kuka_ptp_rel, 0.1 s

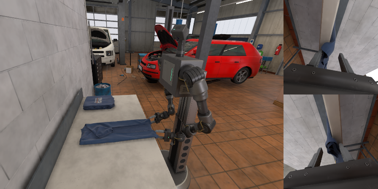R joints -22 15 -67 65 65 39 -58, 207 -115 13, 94 34 0, 0 0 -100, 54. L joints -26 12 -58 68 53 43 -68, 208 93 12, 94 -34 0, 0 0 100, 52. Torso joints 922. Base. Camera 567 976 805, -21 -89 -40, -98 21 4

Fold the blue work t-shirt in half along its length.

R: PTP_REL {A1 0.07, A2 -0.01, A3 -0.03, A4 0.03, A5 -0.04, A6 -0.08, A7 -0.06}
R: GRIP(42.6)
L: PTP_REL {A1 0.05, A2 0.01, A3 0.07, A4 -0.07, A5 -0.04, A6 0.03, A7 0.09}
L: GRIP(42.7)
